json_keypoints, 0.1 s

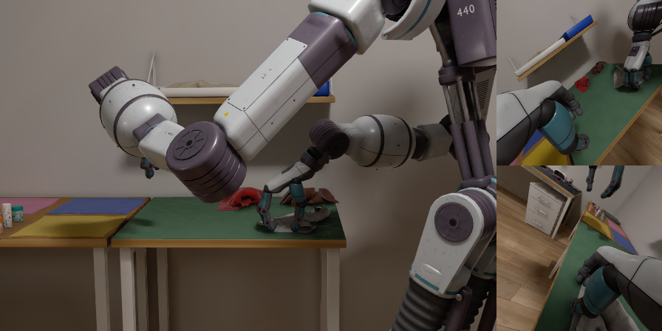R 437 26 784, 1 -1 -100, 84 55 0, 38, tips 21 29 153, 30 87 155, 6 87 154. L 630 285 948, 7 -16 -98, -38 91 -18, 44, tips 21 -26 153, 30 -91 155, 6 -90 154. Base. Camera -784 1398 1202, 69 -71 -14, -72 -70 -1
{"right": {"points": [436.0, 26.6, 904.2, 412.4, 10.0, 784.1, 461.1, 42.0, 784.3], "thumb": [21.4, 28.7, 153.4], "index": [29.7, 87.4, 154.8], "middle": [5.8, 87.2, 154.3]}, "left": {"points": [621.5, 304.8, 1065.9, 618.1, 314.5, 942.2, 642.5, 256.4, 953.5], "thumb": [21.4, -25.8, 153.0], "index": [30.0, -90.5, 154.7], "middle": [5.9, -90.1, 154.3]}, "base": [0.0, 0.0, 0.000]}

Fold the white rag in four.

{"right": {"points": [439.6, 20.7, 903.1, 416.1, 4.0, 783.0, 464.8, 36.0, 783.2], "thumb": [21.1, 28.7, 153.4], "index": [29.8, 87.4, 154.8], "middle": [5.8, 87.7, 154.3]}, "left": {"points": [621.5, 304.8, 1066.0, 618.2, 314.4, 942.2, 642.5, 256.5, 953.5], "thumb": [21.6, -26.2, 153.0], "index": [29.9, -90.7, 154.4], "middle": [5.9, -89.4, 153.9]}, "base": [0.0, 0.1, 0.000]}
